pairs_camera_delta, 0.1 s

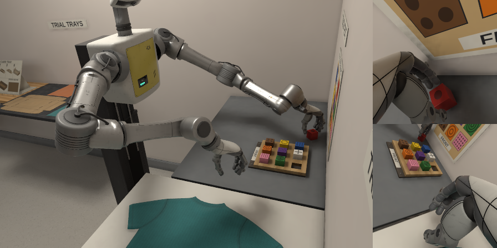R 149 162 977, 9 87 48, 96 -21 20, 38, tips 14 24 134, 25 78 136, 7 78 136, -11 79 131. L 599 29 1311, 13 87 47, -96 23 -15, 50, tips 13 -18 134, 25 -83 135, 6 -84 136, -11 -84 131. Base. Camera 1528, -11 -88 -47

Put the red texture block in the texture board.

R: thumb thumb_x=+0 thumb_y=+0 thumb_z=+0 index index_x=-1 index_y=+0 index_z=+0 middle middle_x=+0 middle_y=+1 middle_z=+0 ring ring_x=+0 ring_y=+0 ring_z=+0 | L: position x=+1 y=+5 z=+3 rotation rx=+0.0 ry=+0.1 rz=-0.1 grip=+1 thumb thumb_x=+0 thumb_y=+0 thumb_z=+0 index index_x=+0 index_y=+0 index_z=+0 middle middle_x=+0 middle_y=+0 middle_z=+0 ring ring_x=+0 ring_y=+0 ring_z=+0 | base forward=+0 left=+0 turn_left=+0.0
